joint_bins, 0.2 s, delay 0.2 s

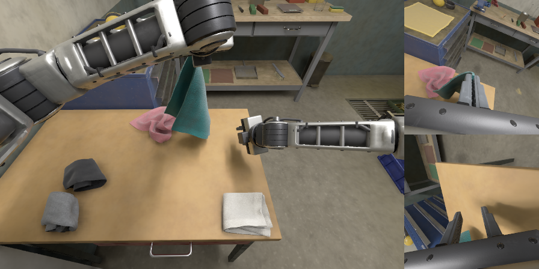R joints 72 41 -106 99 24 -44 -14, 536 -139 867, 64 19 -74, -71 -20 -67, 37. L joints 80 12 -70 105 25 -105 -98, 535 14 1168, 84 9 -54, 15 -99 7, 3. Torso joints 477. Base. Head 0 49. Camera 118 0 1347, 66 0 -75, 0 -100 0

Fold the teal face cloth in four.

128 128 128 128 128 128 128 86 128 128 128 128 128 128 128 12 128 128 128 128 128 128
